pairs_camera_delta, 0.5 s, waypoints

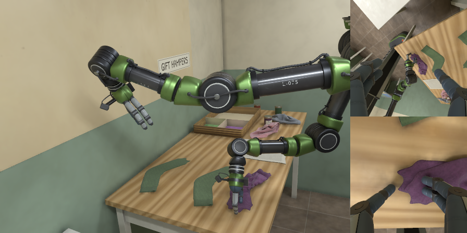R 253 362 1136, 10 93 35, 32 -37 87, 50, tips 0 -34 146, 12 33 146, -12 33 146. L -111 19 936, 54 81 23, -34 -4 94, 100, tips 0 59 145, 12 -58 147, -12 -58 147. Base. Camera 1500, -8 -95 -29

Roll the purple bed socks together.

R: position x=+2 y=-1 z=+5 rotation rx=+0.6 ry=+0.0 rz=-0.2 grip=-15 thumb thumb_x=+0 thumb_y=+9 thumb_z=+0 index index_x=+0 index_y=-8 index_z=+0 middle middle_x=+0 middle_y=-8 middle_z=+0 | L: position x=+0 y=+0 z=+0 grip=+1 thumb thumb_x=+0 thumb_y=+0 thumb_z=+0 index index_x=+0 index_y=+0 index_z=+0 middle middle_x=+0 middle_y=+0 middle_z=+0 | base forward=+0 left=+0 turn_left=+0.0
